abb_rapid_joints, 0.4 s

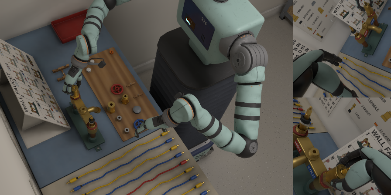R joints 56 31 -46 88 65 -83 60, 564 -68 177, -1 4 -100, 94 35 1, 25, tips 12 20 105, 20 58 105, 5 57 105. L joints 22 49 -4 131 89 -114 60, 410 254 245, 0 0 -100, -94 34 0, 81, tips 13 10 103, 18 -89 104, 3 -90 105. Torso joints 343. Base. Camera 813 695 1458, -32 -40 -86, -86 50 9
T_ROB_R: MoveAbsJ [55.7,31.5,-45.7,88.2,64.6,-83.2,59.6], vmax, fine, tool0;
T_ROB_R: g_MoveTo 24.6;
T_ROB_R: Set_thumb [12.1,20.5,104.7];
T_ROB_R: Set_index [20.1,57.9,105.0];
T_ROB_R: Set_middle [4.8,57.4,104.9];
T_ROB_L: MoveAbsJ [21.8,48.9,-4.5,130.6,89.2,-113.8,60.1], vmax, fine, tool0;
T_ROB_L: g_MoveTo 80.6;
T_ROB_L: Set_thumb [12.7,10.3,103.3];
T_ROB_L: Set_index [17.8,-89.0,104.3];
T_ROB_L: Set_middle [3.4,-89.5,105.2];
Set_torso [342.7];
Set_base [0.0,0.0,0.0];

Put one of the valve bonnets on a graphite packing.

T_ROB_R: MoveAbsJ [56.4,31.0,-46.4,88.3,63.9,-85.2,61.6], vmax, fine, tool0;
T_ROB_R: g_MoveTo 9.5;
T_ROB_R: Set_thumb [15.1,43.6,96.7];
T_ROB_R: Set_index [18.2,45.5,101.5];
T_ROB_R: Set_middle [4.7,46.9,101.4];
T_ROB_L: MoveAbsJ [21.7,48.9,-4.4,130.6,89.2,-113.8,60.0], vmax, fine, tool0;
Set_base [-0.1,0.0,0.0];
